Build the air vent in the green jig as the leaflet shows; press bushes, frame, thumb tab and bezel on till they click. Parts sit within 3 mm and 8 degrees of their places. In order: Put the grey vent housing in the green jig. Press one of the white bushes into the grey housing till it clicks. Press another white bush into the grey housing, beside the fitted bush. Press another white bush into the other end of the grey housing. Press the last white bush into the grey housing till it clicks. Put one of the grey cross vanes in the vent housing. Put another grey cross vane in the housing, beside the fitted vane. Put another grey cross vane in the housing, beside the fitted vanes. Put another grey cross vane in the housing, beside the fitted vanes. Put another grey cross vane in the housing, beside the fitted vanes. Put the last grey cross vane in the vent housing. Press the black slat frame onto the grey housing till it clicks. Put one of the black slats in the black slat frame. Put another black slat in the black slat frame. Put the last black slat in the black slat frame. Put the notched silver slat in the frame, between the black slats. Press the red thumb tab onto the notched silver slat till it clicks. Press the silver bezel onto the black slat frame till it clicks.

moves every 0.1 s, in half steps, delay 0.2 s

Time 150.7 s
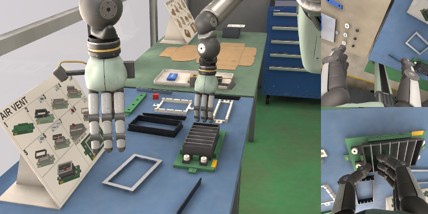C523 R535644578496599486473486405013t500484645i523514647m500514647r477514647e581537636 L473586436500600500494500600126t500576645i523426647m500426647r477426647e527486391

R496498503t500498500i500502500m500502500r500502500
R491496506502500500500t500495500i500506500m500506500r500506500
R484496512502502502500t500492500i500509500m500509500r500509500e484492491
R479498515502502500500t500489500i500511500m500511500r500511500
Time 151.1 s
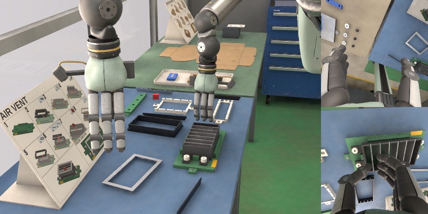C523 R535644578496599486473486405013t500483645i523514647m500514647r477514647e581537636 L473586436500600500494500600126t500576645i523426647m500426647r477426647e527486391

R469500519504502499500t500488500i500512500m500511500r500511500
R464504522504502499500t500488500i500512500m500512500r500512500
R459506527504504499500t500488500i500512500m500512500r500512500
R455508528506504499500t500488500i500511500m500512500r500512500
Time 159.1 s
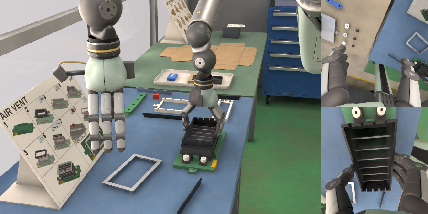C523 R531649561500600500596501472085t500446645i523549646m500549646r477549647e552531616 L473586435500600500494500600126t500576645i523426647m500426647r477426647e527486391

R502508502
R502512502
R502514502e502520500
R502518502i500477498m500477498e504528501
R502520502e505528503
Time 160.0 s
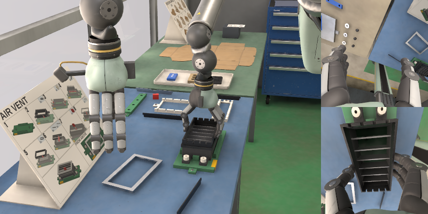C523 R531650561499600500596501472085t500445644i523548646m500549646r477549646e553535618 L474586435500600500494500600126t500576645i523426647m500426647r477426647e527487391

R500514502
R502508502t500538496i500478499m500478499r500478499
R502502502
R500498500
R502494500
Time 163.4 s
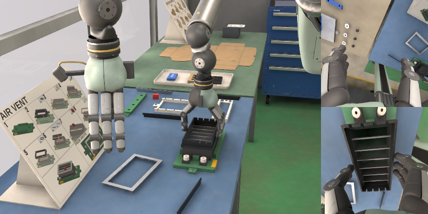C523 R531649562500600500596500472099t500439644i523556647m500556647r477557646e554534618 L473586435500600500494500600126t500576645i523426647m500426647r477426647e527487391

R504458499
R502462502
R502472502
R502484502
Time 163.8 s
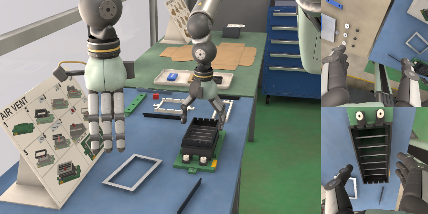C523 R531641561499600500596501472106t500437645i523560647m500561647r477561646e555530619 L473586435500600500494500600126t500576645i523426647m500426647r477426647e528487391

hold
hold
R507496513500504500500t500503500i500499500m500498500r500498500
R512494528500510500500t500506500i500495500m500495500r500494500
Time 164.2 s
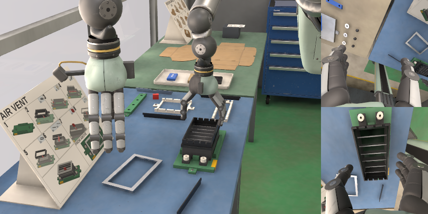C523 R531638561500600500596500472106t500437645i523560647m500561647r477561646e555528620 L473586435500600500494500600126t500576645i523426647m500426647r477426647e527487391

R516496548500520500500t500509500i500492500m500492500r500491500e535492531
R522500567498526498500t500511500i500490500m500490500r500489500e554494544
R527506582498532498500i500489500m500489500r500489500e570502553
R529510592500536498500t500507500i500489500m500488500r500489500e578504551
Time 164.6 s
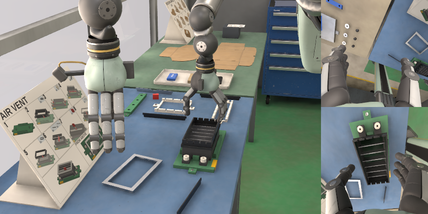C523 R533638569500600500592500462094t500443645i523555647m500555647r477554646e560527624 L473586435500600500494500600126t500576645i523426647m500426647r477426647e527486391

R530510596500538498500t500505500i500489500m500488500r500489500e590514551
R531510600498540498500t500506500i500488500m500488500r500489500e602522548
R531512598497538496500t500508500i500488500m500489500r500488500
R530512596497538496500t500509500i500488500m500489500r500488500
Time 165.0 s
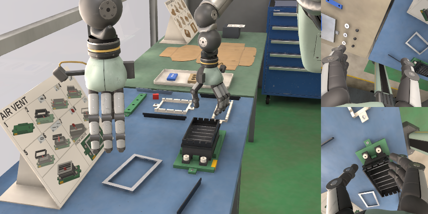C523 R540640590502600498578498438072t500451645i523542647m500541647r477541646e578528636 L473586436500600500494500600126t500576645i523426647m500426647r477426647e527486391

R530512596500538498500t500509500i500488500m500488500r500488500
R531514598500538498500t500510500i500488500m500488500r500488500
R530514596498538498500t500511500i500488500m500488500r500488500
R530514596498538498500t500512500i500489500m500489500r500489500e550502506
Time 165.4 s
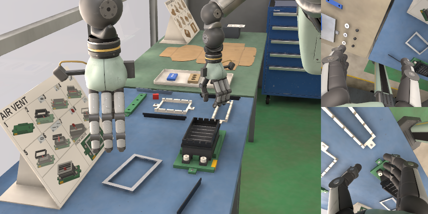C523 R547643611503600496557495418050t500460645i523527647m500527647r477527646e599531642 L474586436500600500494500600126t500576645i523426647m500426647r477426647e528487391

R531516598498540498500t500512500i500494500m500495500r500495500
R529516598498540500500t500512500i500496500m500496500r500496500
R530516594498538500500t500512500
R530514594498536498500t500504498i500497499m500497499r500497499
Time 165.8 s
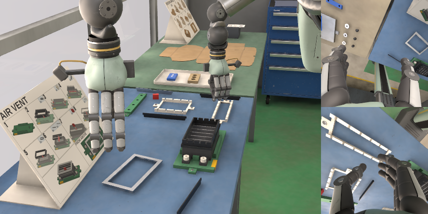C523 R554647633502600493530492405026t500472645i523516647m500516647r477516647e612532644 L473586436500600500494500600126t500576645i523426647m500426647r477426647e527486391

R532516595498538498500t500514494i500492497m500492497r500492497
R530516596498538500500t500503500i500500499m500499500r500500501
R529516590498536500500t500503500i500499500m500499500r500499500
R525514581500532500500t500510496i500495498m500495498r500495498
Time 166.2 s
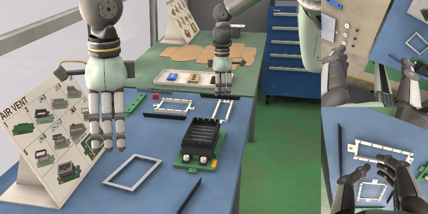C523 R561650654500599490501490401009t500484643i523511645m500511645r477511645e618533644 L474586436500600500494500600126t500576645i523426647m500426647r477426647e527486391

R523512569500528500500t500499501i500502501m500503501r500502500
R519510553500522500500t500498502r500504501
R512508536500516500500i500505502
R508504521500510500500
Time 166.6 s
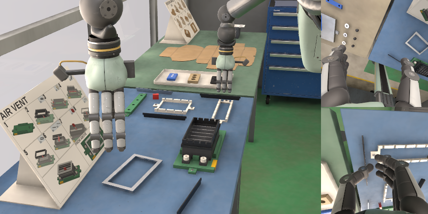C523 R566654671498599489478489403006t500488643i523511645m500511645r477511645e617535644 L474586436500600500494500600126t500576645i523426647m500426647r477426647e527486391

R504502509
R502500502
hold
R502496498
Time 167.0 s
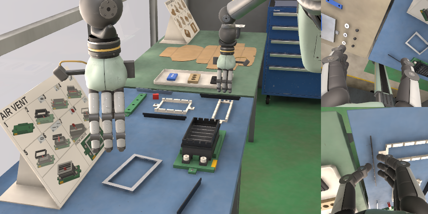C523 R568655676497599489472488405012t500484645i523514647m500514647r477514646e615536644 L474586436500600500494500600126t500576645i523426647m500426647r477426647e527486391

R502498498
R501506496
R501516496
R501522496
R502524498
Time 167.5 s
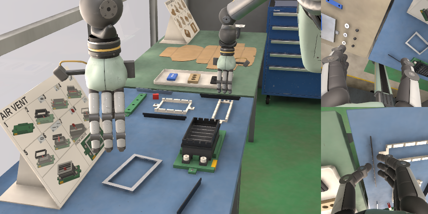C523 R568656675497599489473489405013t500484645i523514647m500514647r477514646e615537643 L474586436500600500494500600126t500576645i523426647m500426647r477426647e527486391

R502518500
R502514498
hold
hold
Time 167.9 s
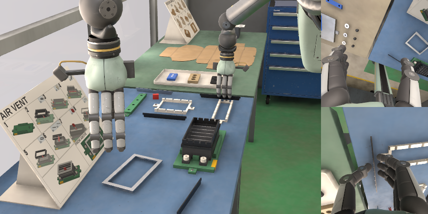C523 R568661675497599489473489404013t500484645i523514647m500514647r477514646e612539643 L473586436500600500494500600126t500576645i523426647m500426647r477426647e527486391

hold
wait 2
R501496496
hold
hold
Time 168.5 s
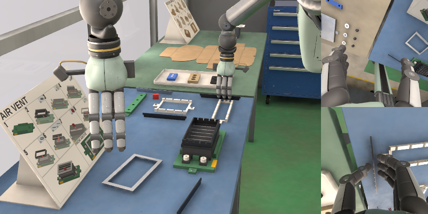C523 R568662675497599489473489404013t500484645i523514647m500514647r477514646e611540643 L474586436500600500494500600126t500576645i523426647m500426647r477426647e527486391

hold
Rt500503500i500496500m500496500r500497500
Rt500505500i500495500m500495500r500496500
Ri500495500m500495500r500496500
Rt500505500i500495500m500495500r500496500
Rt500505500i500495500m500495500r500496500
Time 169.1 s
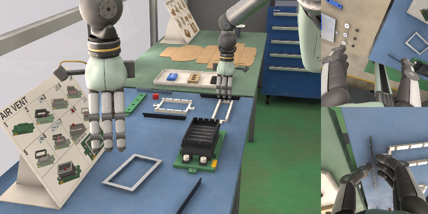C523 R568662675497599489473489404008t500486645i523512647m500512647r477512646e612539643 L474586436500600500494500600126t500576645i523426647m500426647r477426647e527486391

Rt500505500i500495500m500495500r500495500
Rt500499500i500499500m500499500r500495500
Rt500503499i500498499m500498499r500499500
R502492498t500507497i500497498m500497498r500499499
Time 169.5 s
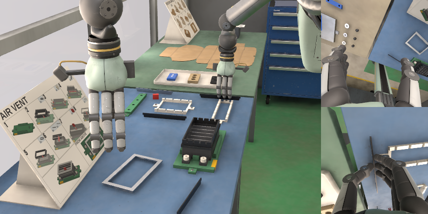C523 R568662675497599489473489404000t500490645i523507647m500508647r477508647e612539643 L474586436500600500494500600126t500576645i523426647m500426647r477426647e527486391

R502478498t500511495i500496498m500495498r500498498
R498462492500496500500r500497498
R494450479500490502500i500496499r500495498
R487444458500482500500m500494498
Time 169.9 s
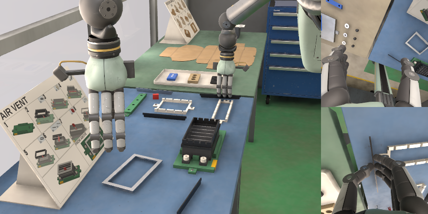C523 R568660675497599489473489404000t500490645i523506647m500507647r477508647e613538643 L473586436500600500494500600126t500576645i523426647m500426647r477426647e527486391

R483448436500474500500i500495498
R475452419500468500500
R473462410500464500500
R471470408500462500500
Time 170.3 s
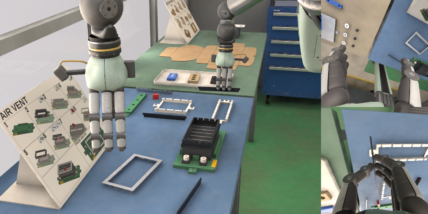C523 R565649666498599489485489402000t500491645i523507647m500507647r477508646e619534644 L474586436500600500494500600126t500576645i523426647m500426647r477426647e527486391

R471476410500462500500
R471480408500462500500e468492503
R472484404500462498500e457492501
R472486406500462500500e449494502
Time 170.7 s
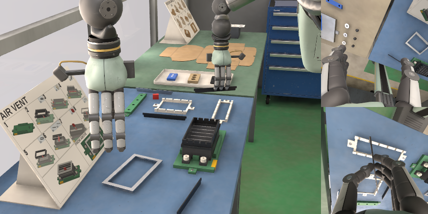C523 R558642647501599489513489401000t500491645i523506647m500507647r477508647e620533644 L473586436500600500494500600126t500576645i523426647m500426647r477426647e527486391

R472488404498460500500e445498499
R470488406500460500500
R472492406500462500500
R472494404498462500500
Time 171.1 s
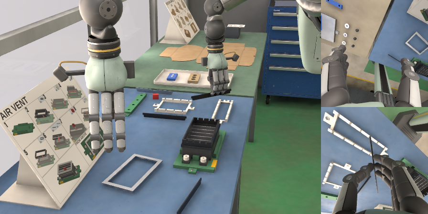C523 R550639626505599490542489410000t500491645i523506647m500507647r477508647e610531644 L474586436500600500494500600126t500576645i523426647m500426647r477426647e527487391

R472494404498462500500
R472496406500460500500
R473496408500460500500e408496470
R470498406500462500500
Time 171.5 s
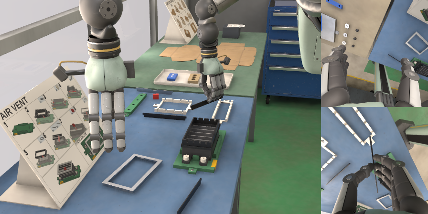C523 R543638605508599492566489426000t500491645i523506647m500507647r477508647e595531641 L473586436500600500494500600126t500576645i523426647m500426647r477426647e527487391

R470498404498462500500
R475500409498462500500
R477500417500466500500
R479502431500472500500
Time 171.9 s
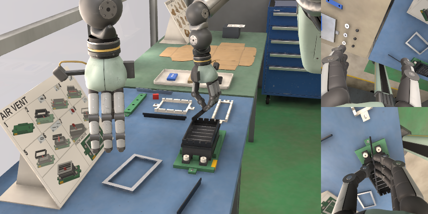C523 R536638585510599494585488449000t500491645i523506647m500507647r477508647e575531634 L473586436500600500494500600126t500576645i523426647m500426647r477426647e527486391

R484504442500476500500e444502457
R490508463500484500500e462500467
R497512484
R501514496498498500500
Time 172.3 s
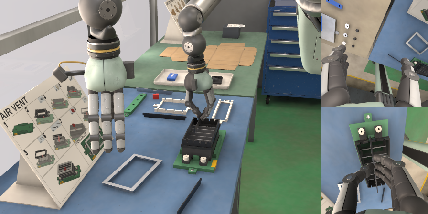C523 R531639569511599497595488470000t500491645i523506647m500507647r477508647e560533624 L473586435500600500494500600126t500576645i523426647m500426647r477426647e528487391

hold
hold
hold
hold
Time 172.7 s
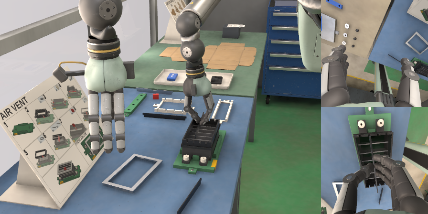C523 R530642566512599497595488473000t500491645i523506647m500507647r477508647e558534622 L473586435500600500494500600126t500576645i523426647m500426647r477426647e527486391

hold
hold
R503500504
hold
hold
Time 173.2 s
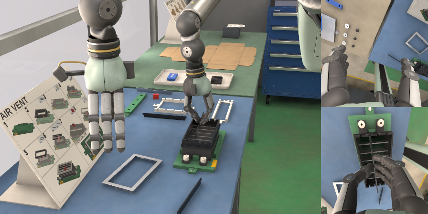C523 R530641566512599497596488473000t500491645i523506647m500507647r477508647e558534622 L473586435500600500494500600126t500576645i523426647m500426647r477426647e527486391

hold
R502500502500504500500
R503500504502506500500
hold
R502500502500502502500
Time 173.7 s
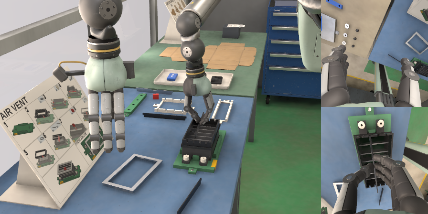C523 R530642567512599497595488472000t500491645i523506647m500507647r477508647e558534622 L473586435500600500494500600126t500576645i523426647m500426647r477426647e527486391

R502506500
R502514500
R502514500
R502510502
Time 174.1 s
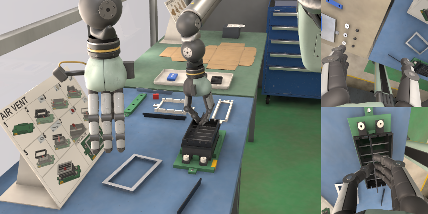C523 R530642567511599497595489469000t500491645i523506647m500507647r477508647e558534622 L473586435500600500494500600126t500576645i523426647m500426647r477426647e527486391

R502508502
R502508500
R502510500
R502508502
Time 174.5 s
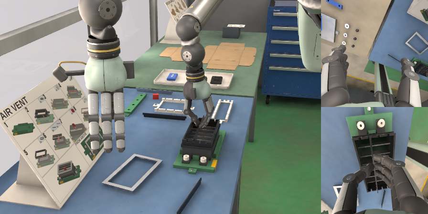C523 R530645567511599497595489470000t500491645i523506647m500507647r477508647e558536621 L473586435500600500494500600126t500576645i523426647m500426647r477426647e527486391

R502504502
hold
R504500499
hold
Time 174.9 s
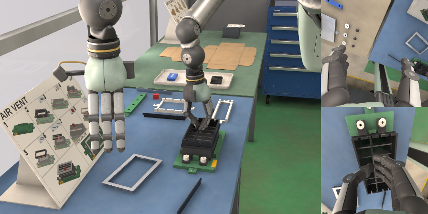C523 R530647567511599497595489470000t500491645i523506647m500507647r477508647e558537621 L473586435500600500494500600126t500576645i523426647m500426647r477426647e527486391

hold
hold
R502498502t500504498i500498499m500497499r500498499
R502496502t500501500i500499500m500499500r500499500
Rt500499500i500501500m500501500r500501500
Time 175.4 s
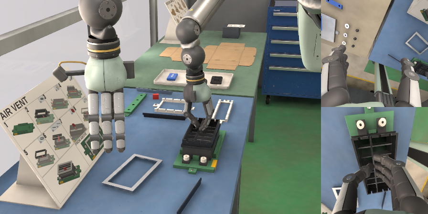C523 R530647567511599497595489470000t500491645i523506647m500507647r477508646e558537621 L473586435500600500494500600126t500576645i523426647m500426647r477426647e527486391

Rr500501500
Rt500499500i500501500m500501500r500501500
R502496500i500502500m500502500r500502500
R502488500t500495500i500505500m500505500r500505500
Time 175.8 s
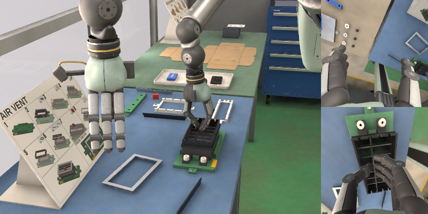C523 R530647567511599497595489470001t500489645i523507647m500508647r477509647e558537621 L473586435500600500494500600126t500576645i523426647m500426647r477426647e527486391

R502478500i500507500m500506500
R502462502i500505500
R502450502m500503500
R504448501
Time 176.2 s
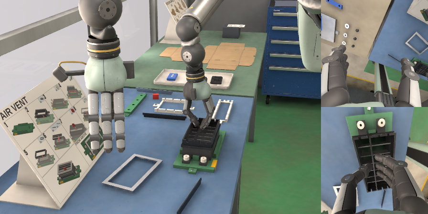C523 R530644567511599497595489470008t500486645i523511647m500512647r477513647e558536622 L473586435500600500494500600126t500576645i523426647m500426647r477426647e527486391

R504450499
R504460499
R502470502
R502484502
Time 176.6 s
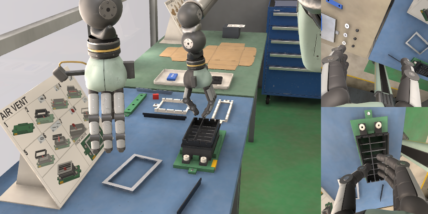C523 R530634567511599497595489470013t500484645i523514647m500515647r477514647e559530623 L473586435500600500494500600126t500576645i523426647m500426647r477426647e527486391

R502494500
hold
hold
Ri500501500r500501500
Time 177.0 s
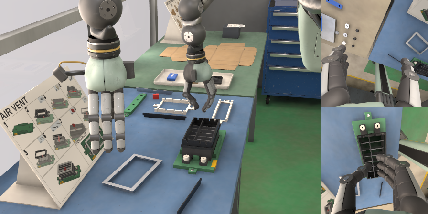C523 R530630567511599497595489469013t500484645i523514647m500515647r477514647e560528624 L473586435500600500494500600126t500576645i523426647m500426647r477426647e527486391

Rt500492503i500513503m500508502r500513503
Rt500472506i500543504m500527505r500543504
Rt500454503i500568494m500546502r500569494
R502498502t500449497i500570481m500549497r500570481
Rm500535494r500546479
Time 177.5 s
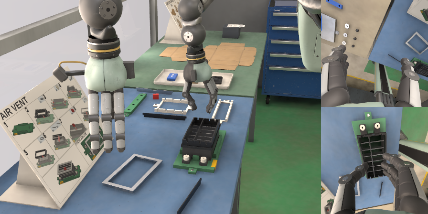C523 R530630567511599497595489469044t500469650i523541652m500531652r477540652e560528624 L473586435500600500494500600126t500576645i523426647m500426647r477426647e527486391

Rt500478494i500522486r500522486
Ri500510492r500510492
Rt500496498m500502499r500505496
Rt500500499m500499500
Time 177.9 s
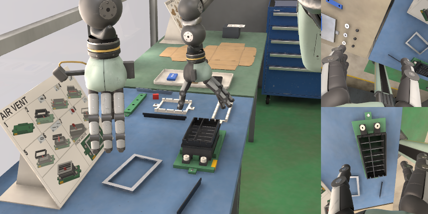C523 R530630567511599497595489469126t500427646i523598633m500573647r477599632e560528624 L473586435500600500494500600126t500576645i523426647m500426647r477426647e527486391

R501498496t500504499m500495500
R502496489500500502500t500507499i500501499m500492500r500501499
R501498484t500509500m500490500
R499502478500502502500t500510500m500490500e479498486
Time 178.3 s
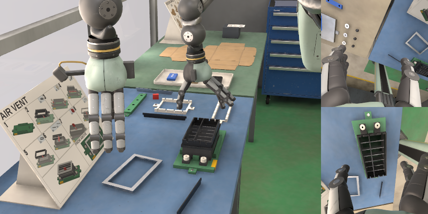C523 R530629566511599497595489469124t500428645i523602630m500570647r477602629e560528624 L473586435500600500494500600126t500576645i523426647m500426647r477426647e527486391

R498506472t500509500m500489500
R497508466500502502500t500507500m500489500
R497512458500502502500t500506500m500489500
R495512454500502502500t500506500m500489500
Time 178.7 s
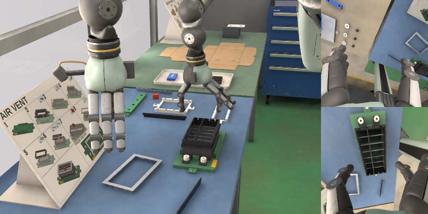C523 R529630561510600498594490469100t500439645i523603629m500557647r477603629e556528621 L473586435500600500494500600126t500576645i523426647m500426647r477426647e527486391

R494514452500504502500t500507499m500489495
R495518448500504502500t500508500m500489491
R495518448501502504500t500508499m500489487
R496518450501502504500t500509497m500490488
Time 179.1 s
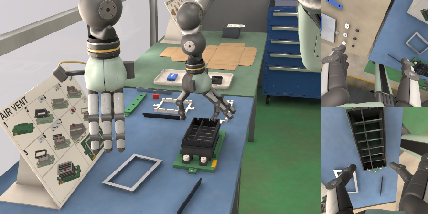C523 R527634550509600498594491466078t500446645i523603629m500542644r477603629e549531614 L473586435500600500494500600126t500576645i523426647m500426647r477426647e527486391

R496518450t500509494m500490492
R494518450500504502500t500509491m500490497
R496518450501504504500t500509488m500490499
R495520448t500510489m500489500e476514452
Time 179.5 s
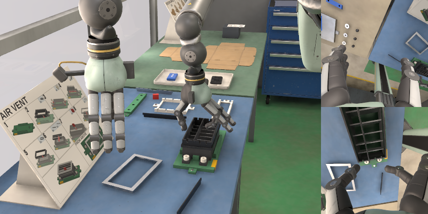C523 R525638539507600499593493465054t500457642i523603629m500529631r477603629e543536604 L473586435500600500494500600126t500576645i523426647m500426647r477426647e527486391

R496520450498502502500t500510493m500495500
R496518450501504504500t500508497m500495500
R496518450501504504500t500507499m500496500
R496520450t500506500m500496500
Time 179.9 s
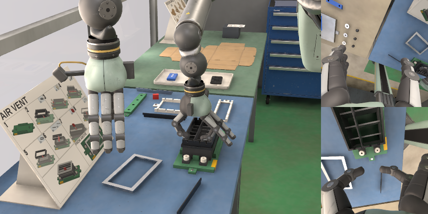C523 R523643527505600499593495462032t500469629i523603629m500519631r477603629e537539593 L473586435500600500494500600126t500576645i523426647m500426647r477426647e527486391

R494520450500502502500t500507500
R494520450501504504500
R496520450t500505500
R496518452498502502500t500504500
